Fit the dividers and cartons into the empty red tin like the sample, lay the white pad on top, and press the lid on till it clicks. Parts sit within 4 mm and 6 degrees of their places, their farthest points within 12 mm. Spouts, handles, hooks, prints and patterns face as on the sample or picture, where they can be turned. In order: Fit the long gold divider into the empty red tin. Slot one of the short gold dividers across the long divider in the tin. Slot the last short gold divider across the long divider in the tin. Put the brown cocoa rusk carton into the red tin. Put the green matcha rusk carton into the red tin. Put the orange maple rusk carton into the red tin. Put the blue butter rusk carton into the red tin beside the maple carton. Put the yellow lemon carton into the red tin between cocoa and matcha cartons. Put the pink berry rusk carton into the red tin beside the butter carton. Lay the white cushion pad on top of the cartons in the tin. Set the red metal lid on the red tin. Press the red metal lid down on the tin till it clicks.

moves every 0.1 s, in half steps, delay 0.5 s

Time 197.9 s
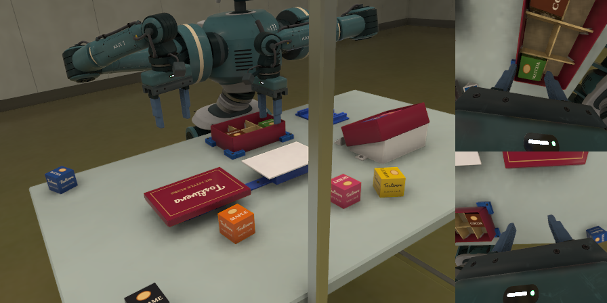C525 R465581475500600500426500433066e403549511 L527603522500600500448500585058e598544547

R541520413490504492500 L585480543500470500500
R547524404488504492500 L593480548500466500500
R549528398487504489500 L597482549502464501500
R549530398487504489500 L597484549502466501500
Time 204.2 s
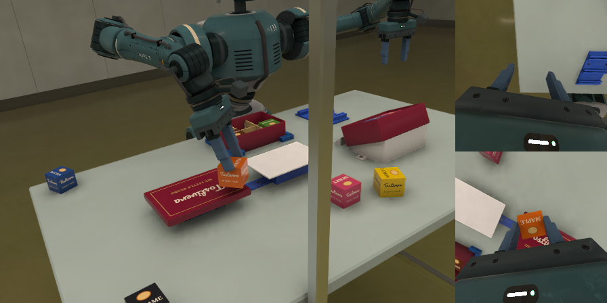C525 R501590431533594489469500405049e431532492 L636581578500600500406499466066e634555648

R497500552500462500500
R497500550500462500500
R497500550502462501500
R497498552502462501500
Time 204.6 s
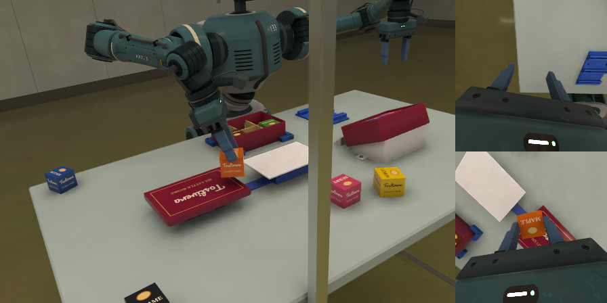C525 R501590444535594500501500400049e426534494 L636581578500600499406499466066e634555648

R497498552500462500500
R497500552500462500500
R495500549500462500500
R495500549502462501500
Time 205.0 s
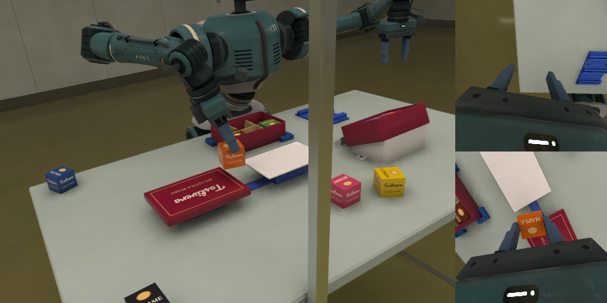C525 R500590455533594509529499404049e423536496 L636581578500600499406499466066e634555648

R497500552502462501500
R497500552500462500500
R495498549500462500500
R495500549500462500500
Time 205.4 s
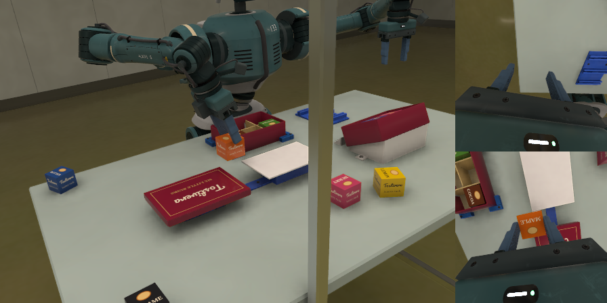C525 R499590466529594518555499417049e421537497 L636581578500600499406499466066e634555648

R495500549502462501500
R495500551502460501500
R495498549501460498500e501504498
R495500549501462498500e501504498
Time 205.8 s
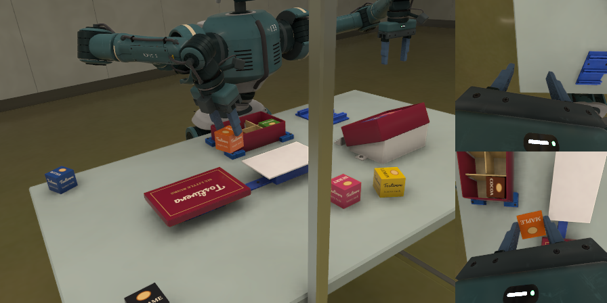C525 R498590477522594526576500435049e420537498 L636581578500600500406499466066e634555648

R493500549500462500500e503500497
R495500549500462500500
R495500549500462500500
R495500549502462501500
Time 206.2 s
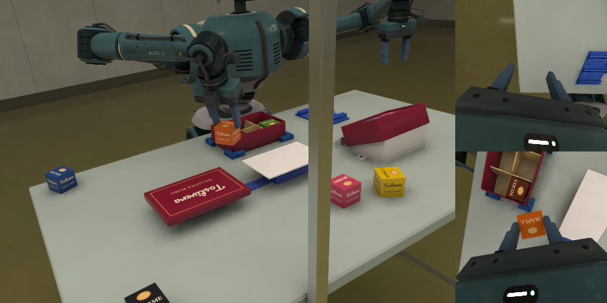C525 R497590487513594531592500460049e420536498 L636581578500600500406499466066e634555648

R494498547502462501500
R494498547500462500500
R494500547500462500500
R496502547500462500500
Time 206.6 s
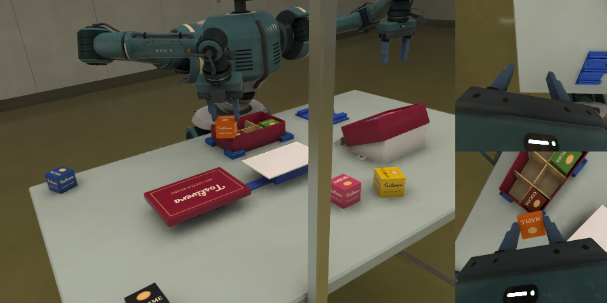C525 R496590498505594533599500488049e420537497 L636581578500600499406499466066e634554648

R497502544500464500500
R495502538500468500500
R495502532500474500500
R498502525503480499500
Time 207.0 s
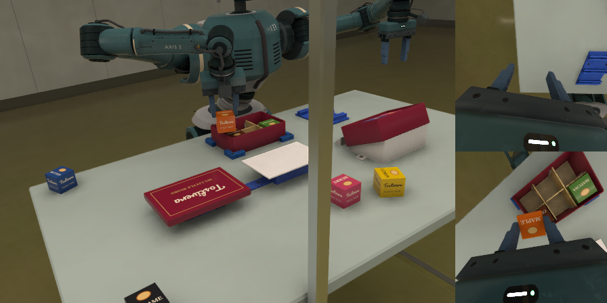C525 R494590508495594534599500516049e422534496 L636581578500600500406499466066e634554648

R500504517503488499500
R499506510500494500500
hold
hold
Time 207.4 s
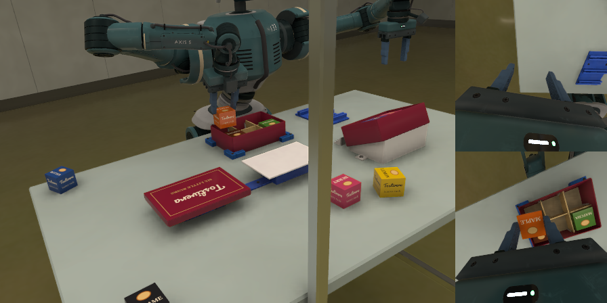C525 R493590517486594531591500541049e426531495 L636581578500600500406499466066e634554648

hold
R501510498500498500500
R501518496500496500500
R501524496
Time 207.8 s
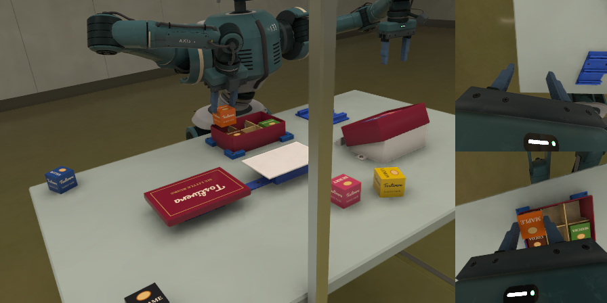C525 R493591521483594529586500551049e428530494 L636581578500600500406499466066e634554648

R501524496e507496498
R503522499
R504518499
R503518499
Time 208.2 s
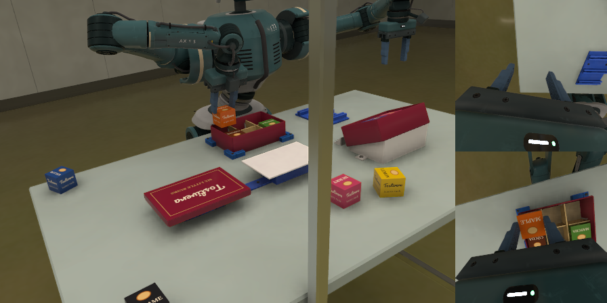C525 R493592521483594529586500551049e429530494 L636581578500600499406499466066e634554648

R501518498e506494500
R497518501e506490502
R497518503e504494501
R496512501e499498502
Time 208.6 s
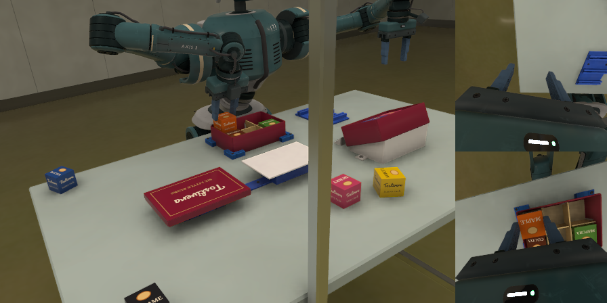C525 R493597521482594529585500553049e430530493 L636581578500600499406499466066e634554648

R498506499500500500509
hold
hold
hold
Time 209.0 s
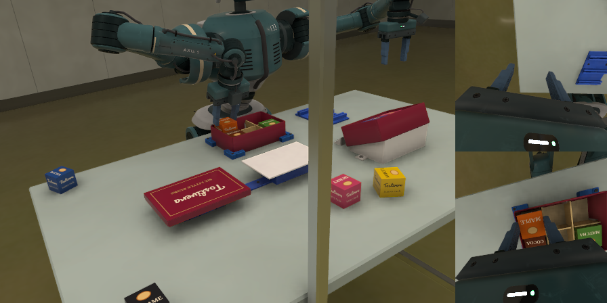C525 R493601521482594529585500552049e432529493 L636581578500600500406499466066e634554648

L498500499
hold
hold
R489494494499502502500
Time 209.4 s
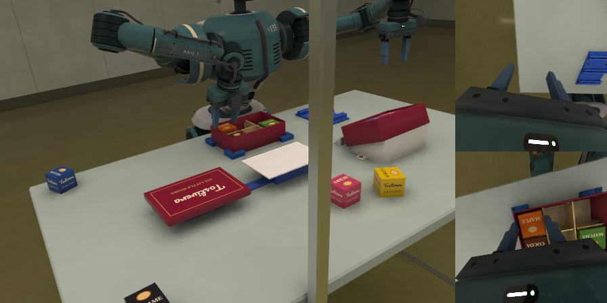C525 R493603521483594529585500552057e432529493 L636581578500600499406499466066e634555648

R479486488498504499500
R458484475492512497500
R437488461489520496500
R421492449487524495500
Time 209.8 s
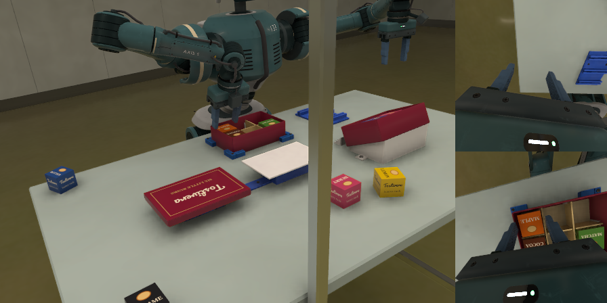C525 R493603521483594529585499552058e432529493 L636582578500600499406499466066e634555648

R410498443485526495500
R409500440485528495500
R408502442484528497500
R413502446485526499500e467614571
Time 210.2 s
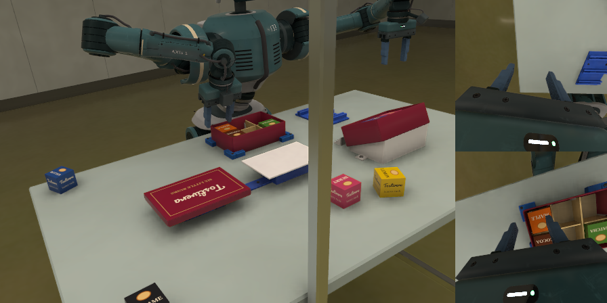C525 R489600518485595528587500549058e424532496 L636582578500600499406499466066e634555648

R421502453485524499500e477560566
R419500454485524501500e474524567
R408498448483526500500e475516572
R400498448482530502500e480516567
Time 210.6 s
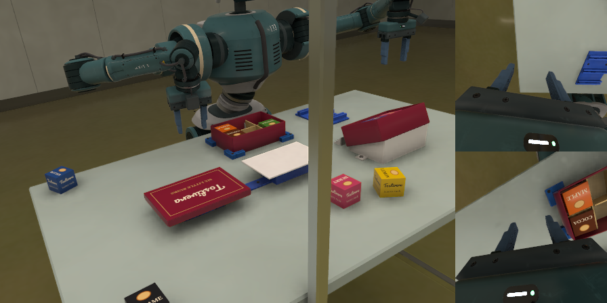C525 R469599505496598519596499529058e402557512 L636581578499600499406499466066e634555648

R395498450482532504500e487520561
R396500453480532503500e491520556
R395500455480534503500
R395498461479534505500
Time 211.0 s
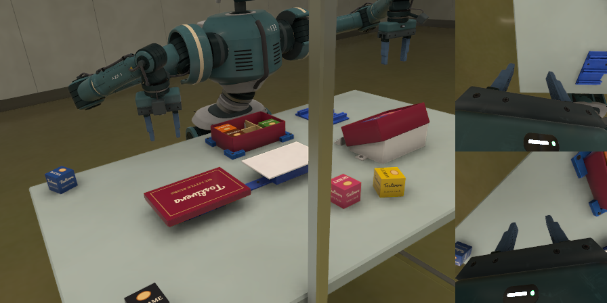C525 R452600494500600509599499511058e395574527 L636582578500600499406499466066e634555648

R397496466480532508500
R400498471480532508500
R399498473480532508500
R402498476482532509500
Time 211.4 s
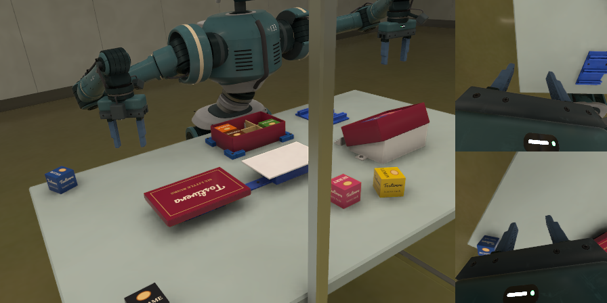C525 R430600484500600495599499488058e392578541 L636582578500600500406499466066e634555648

R411498477484530509500
R424498482486526510500
R437500486488520509500
R455502488491514507500
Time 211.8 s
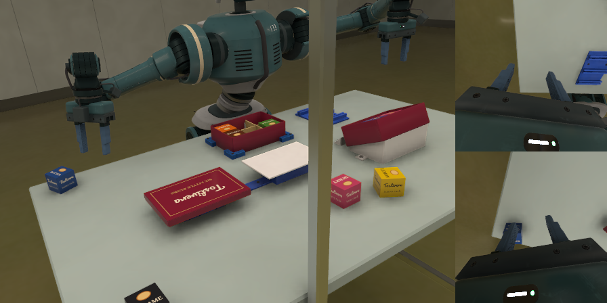C525 R409599477494598482594499465058e392582548 L636581578500600499406499466066e634555648

R471504492494508504500
R484504497497504503500
R494502500499502502500e498494506
hold
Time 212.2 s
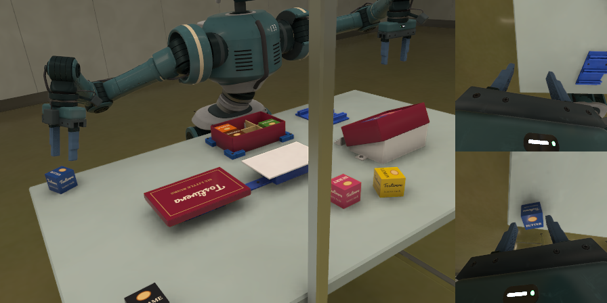C525 R392599473484595474584499446058e393584552 L636581578500600499406499466066e634555648

hold
hold
R507504492
R515510482500498500500
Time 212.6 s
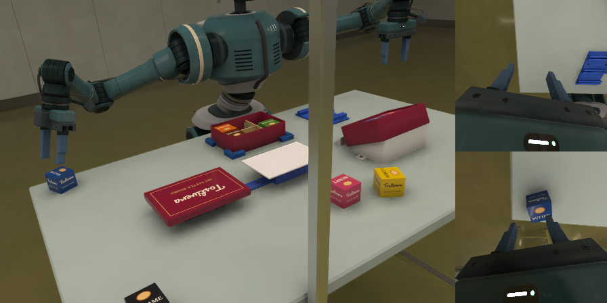C525 R386600471480594472581500442058e393585553 L636581578500600499406499466066e634555648

R518520479500496500500
R517528481500494500500
R510526489
R504520495
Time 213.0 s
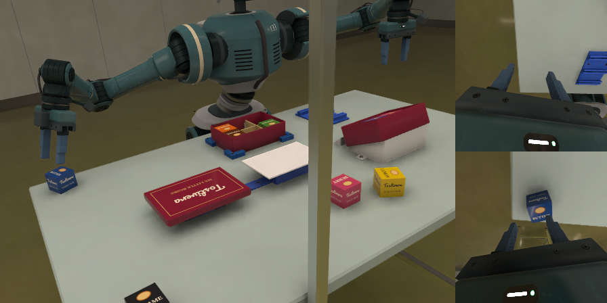C525 R386600471480594472581500442058e392584553 L636581578500600499406499466066e634554648

hold
R500504500
hold
R500500500500500500497
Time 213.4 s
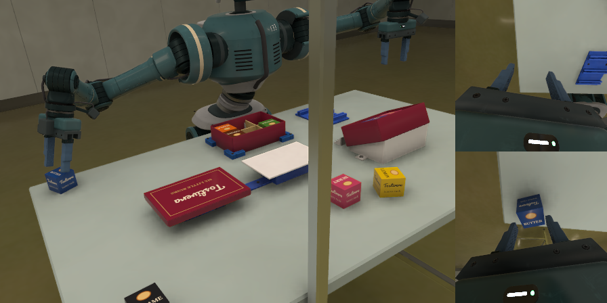C525 R390604468481594472583500444058e392584551 L636581578500600499406499466066e634554648

R500500500500500500496
hold
R500500500500500500497
hold
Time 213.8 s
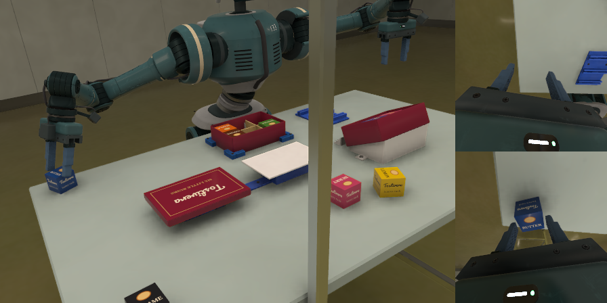C525 R390606467481594472583500444058e393584552 L636581578500600499406499466066e634554648

R500500500500500500497
hold
hold
hold
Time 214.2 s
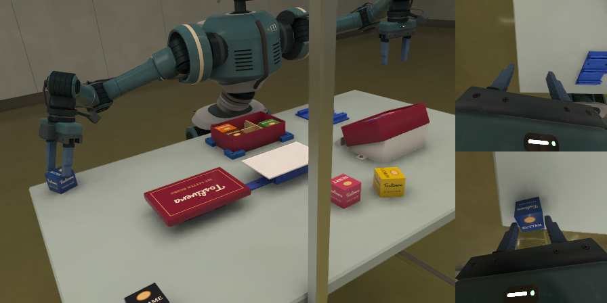C525 R390606467481594472583500444054e393584552 L636581578500600499406499466066e634554648

hold
R500486500
R503470499
R508444496500502500500
R519428494500508500500
R550432486500518500500
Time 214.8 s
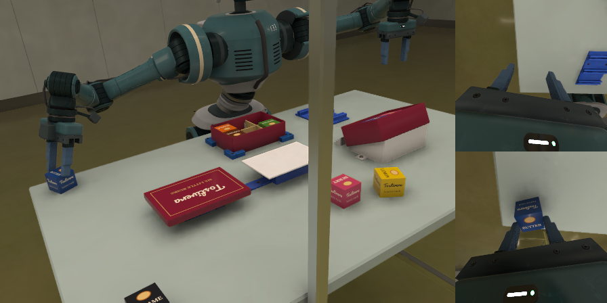C525 R390606467481594472583500444049e393584552 L636581578500600499406499466066e634554648

R580452477500526500500
R599474473500532500500
R605492471500534500500
R607500472498534499500
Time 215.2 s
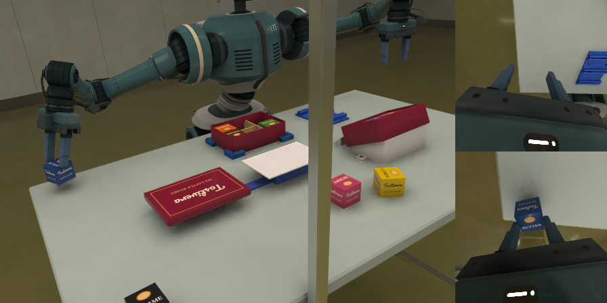C525 R391598467480594472582500443049e392583549 L636581578500600499406499466066e634554648

R608500470498536499500
R609500473501536498500
R609500473501536498500
R610500477498536499500
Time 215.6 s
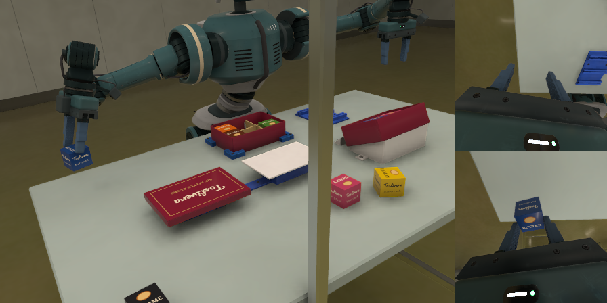C525 R405589463476594475572500430049e393576536 L636581578500600500406499466066e634554648

R610500482498536499500e559416428
R605500490499538497500e564410440
R599498501499540497500e573404449
R593498512498540499500e573414460
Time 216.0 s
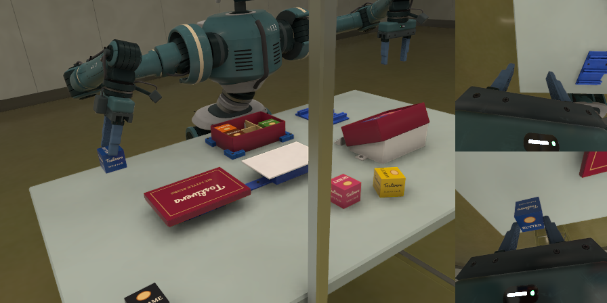C525 R428589457470594483552500414049e397563520 L636581578500600500406500466066e634554648

R590498521498540499500e571432468
R584500534499538497500e564450476
R576500542501538498500e559454483
R571500552501538498500e551462488
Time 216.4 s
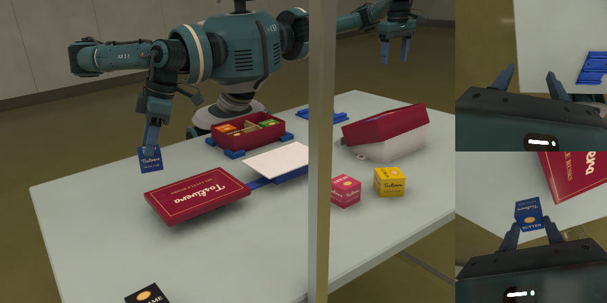C525 R452589454467594491527500404049e410545504 L636582578500600500406500466066e634555648

R567500562501538498500
R561500574501540498500
R555498585500540500500
R547498595500538500500
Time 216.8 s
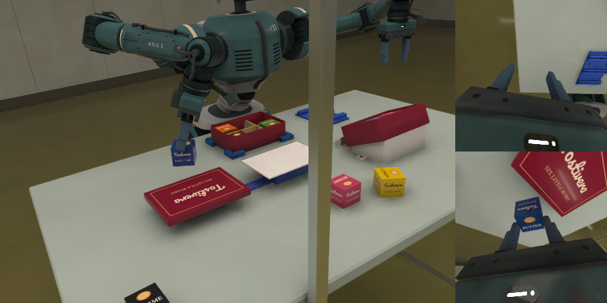C525 R473589460466594502494500400049e425530496 L636582578500600500406500466066e634555648

R543498602501538498500e507486505
R539498607501538498500e504494501
R538500609501538498500e508488503
R537500611501538498500e514480507
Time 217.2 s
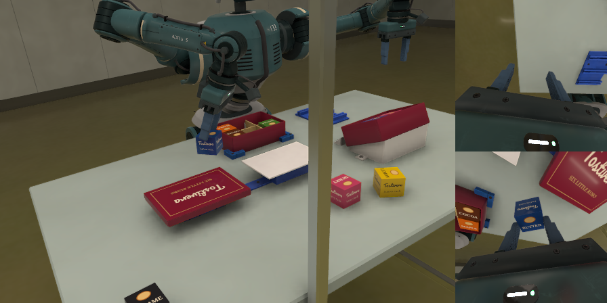C525 R486589474468594512466500406049e435523494 L636582578500600500406499466066e634555648

R537498611501538498500e520474509
R536498604501536498500e521486501
R531500592501532498500e521496495
R525504574501526498500e520496497
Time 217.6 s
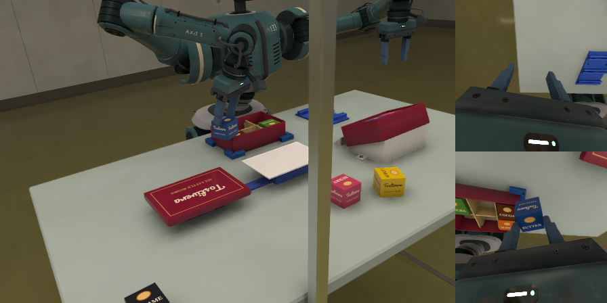C525 R495589496472594520441500419049e438520495 L636581578500600499406499466066e634554648

R520504558501520498500e518500496
R513506534503512499500e512508491
R507510517503506499500e506514489
Re503510492
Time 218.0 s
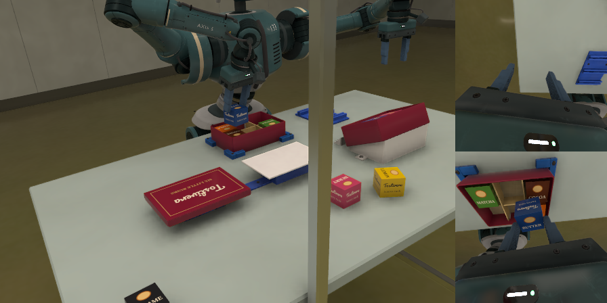C525 R502589518478594526422499437049e442515496 L636581578500600499406499466066e634554648

hold
hold
hold
R499510496
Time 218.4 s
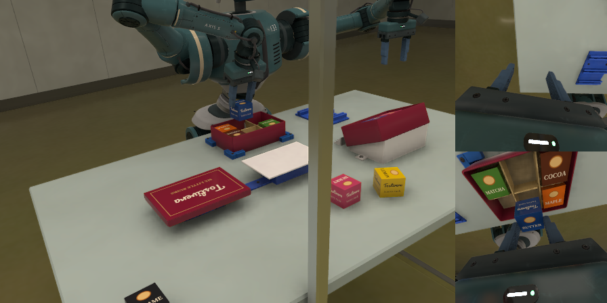C525 R506590529482594529415500448049e446515495 L636582578500600500406499466066e634555648

R498520493
R498526493
R499526496
R501522498
R501518498
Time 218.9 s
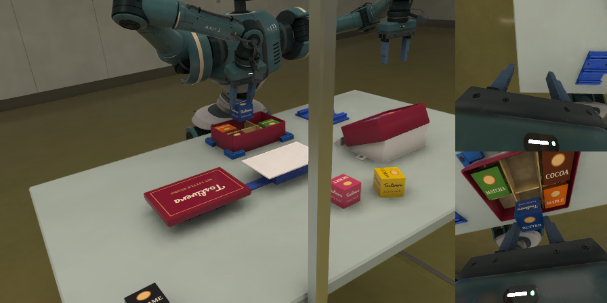C525 R506591529482594530414500448049e447516494 L636581578500600499406499466066e634554648

R501516498
R500518500
R499524502
R499530504
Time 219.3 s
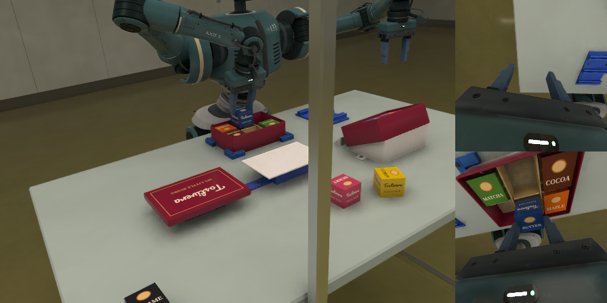C525 R506596528482594530414500448049e448518492 L636581578500600499406499466066e634554648

R499522504
R500508500498502499509
hold
R500500500500500500500
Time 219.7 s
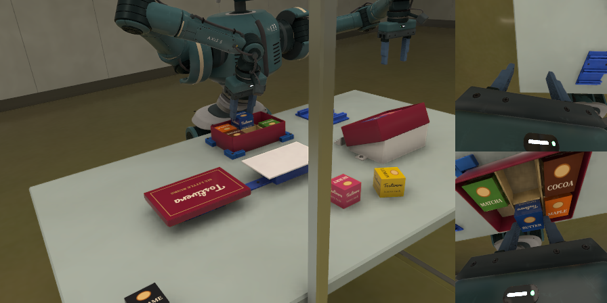C525 R506599528482594530414500448049e449519491 L636581578500600499406499466066e634554648

hold
hold
hold
R496488499
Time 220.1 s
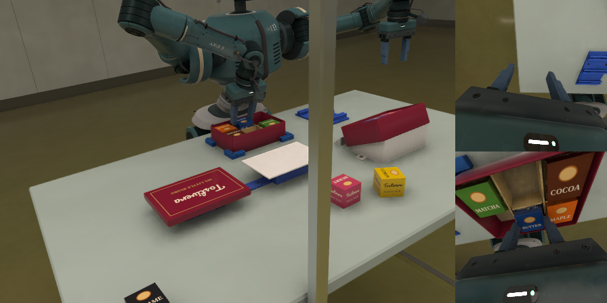C525 R506604528483594529414500449051e451520490 L636581578500600499406499466066e634554648

R491476495500496500500e479500505
R476464483498486499500e458502511
R458458468498478499500e439506517
R443460459496470499500e425514520
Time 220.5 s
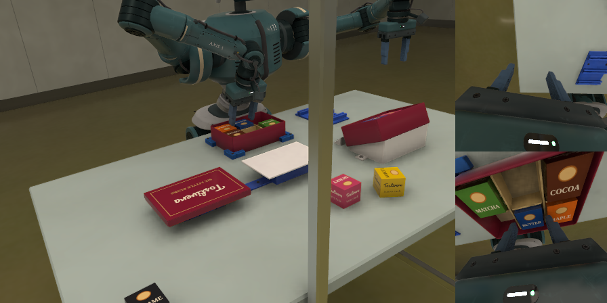C525 R506604528483594529414500449058e451520490 L636581578500600499406499466066e634554648

R434466453496464499500
R432470453496462499500
R431472450496464499500
R431476450497464497500
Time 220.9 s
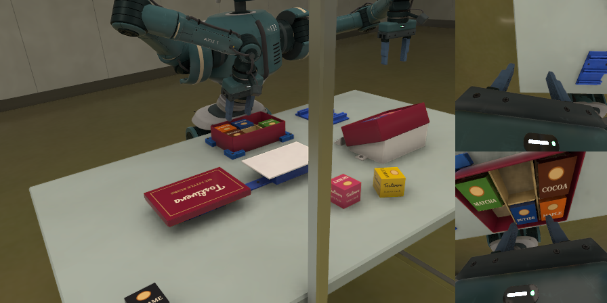C525 R503600527482594528417500445058e446520492 L636582578500600500406499466066e634555648

R431476450499462497500
R433476451498462499500
R434476451496464499500
R440478453497466497500
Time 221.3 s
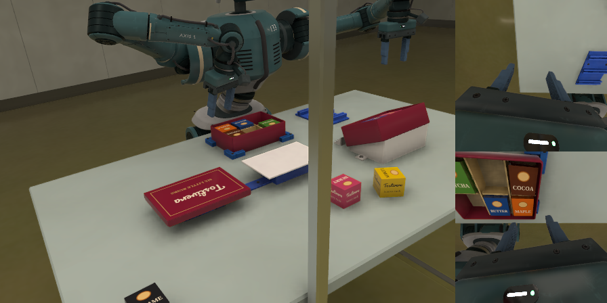C525 R490592517478595521432500426058e429524497 L636581578500600499406499466066e634555648

R446482460499470497500
R456486468498476499500
R469488474498482499500e482508521
R479490482498488499500e486492521
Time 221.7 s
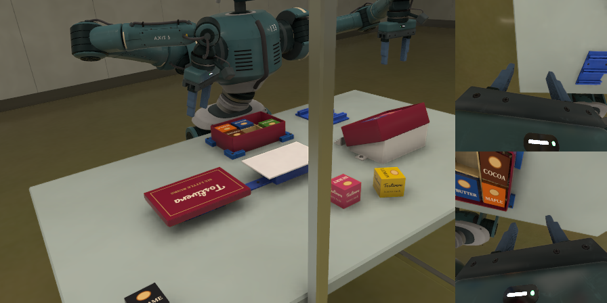C525 R474586506476596512458501409058e414534503 L636581578499600499406499466066e634555648

R485494488498492499500e493492514
R491498495
hold
hold
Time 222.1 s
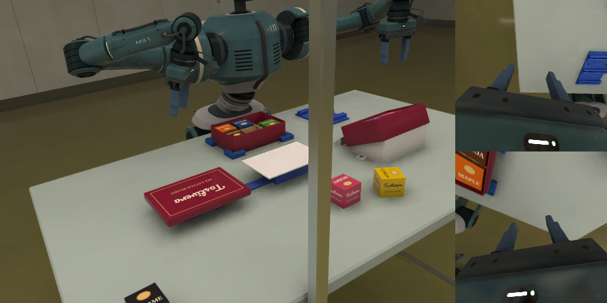C525 R464582498476597506477501403058e406546509 L636581578500600499406499466066e634555648

hold
hold
R501500498
R499502497500498500500
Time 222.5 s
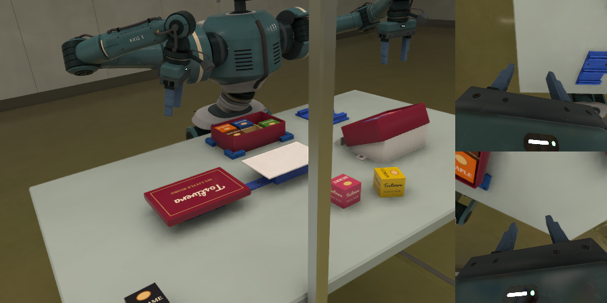C525 R461581496476597505481500402058e403545512 L636581578500600499406499466066e634554648

R498504495501498498500
R496506494501498496500e495506507
R496506492501496496500
R498506489499494496500
R496510486500494494500e497518503
R496512486502492494500e495520502
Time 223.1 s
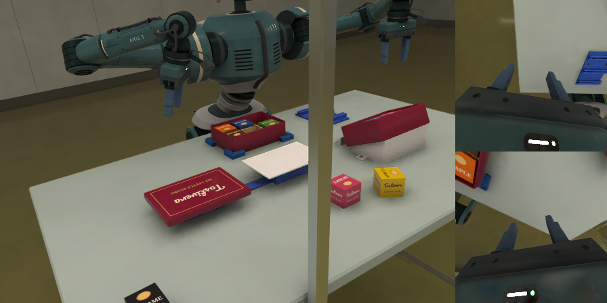C525 R461581495476597504482500402058e403545512 L636582578500600499406499466066e634554648

R499514485503490492500e495522502
R502518484501488492500e496530501
R504518482499486491500e499530496
R507518481501484492500e503530492
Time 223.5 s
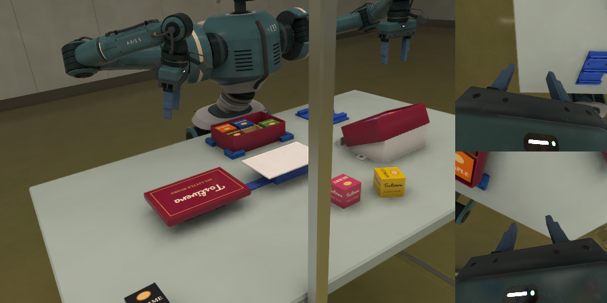C525 R460582494479598504485501401058e402547513 L636581578500600499406499466066e634555648

R510518478501482492500e505528493
R514520477501478492500e507530487
R521520478498476493500e512530483 Le499498502
R526518475498474495500e514526477
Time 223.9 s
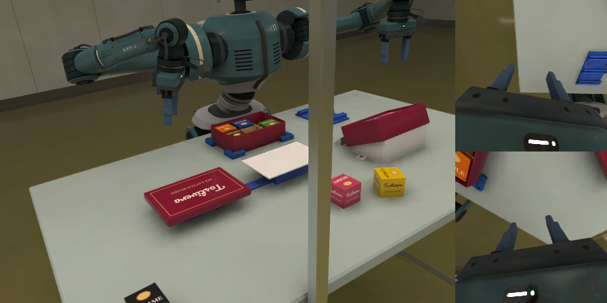C525 R460585490484599504492503400058e401552513 L636581578500600499406499466066e634554648

R528518474498472495500e519524477
R531516473497470497500e522520474
R533514473494468498500e525514473
R535508472494468500500e527506471
